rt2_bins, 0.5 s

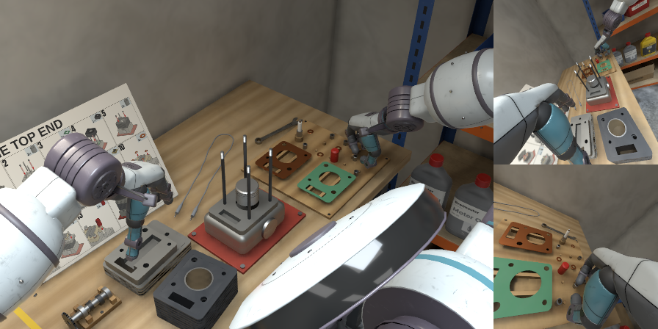R 573 -666 855, 0 0 -100, 90 -43 0, 10, tips 24 36 133, 26 80 135, 9 54 93. L 616 -49 1042, 1 0 -100, -49 87 -1, 119, tips 21 14 152, 30 -130 154, 6 -130 154. Base. Camera -30 322 1786, 55 -53 -65, -70 -71 -1

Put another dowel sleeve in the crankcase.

0 122 133 137 126 127 179 233 128 128 128 128 128 128 128 128 128 128 128 128 128 128 128 0 128 128 128 128 128 128 128 128 128 128 128 128
